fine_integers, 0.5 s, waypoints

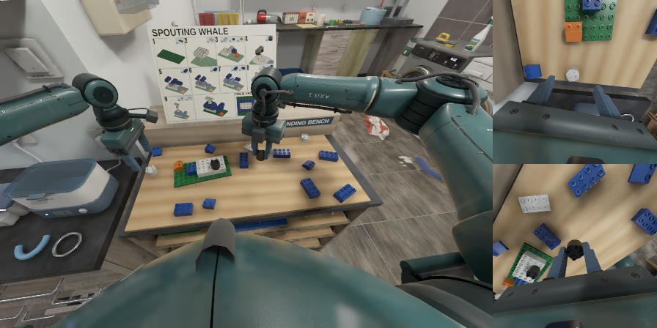R 470 -105 100, 0 0 -100, -54 -84 0, 30. L 504 266 95, 0 -1 -100, -99 12 0, 73. Base. Head -7 48. Camera 107 -10 463, 66 -9 -74, -13 -99 0
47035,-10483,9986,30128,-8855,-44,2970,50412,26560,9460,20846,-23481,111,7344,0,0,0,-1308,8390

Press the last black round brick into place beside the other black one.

51703,3560,10700,31078,-4738,-12,0,50414,26573,9439,20841,-23477,115,7344,1,-17,0,-1296,8382
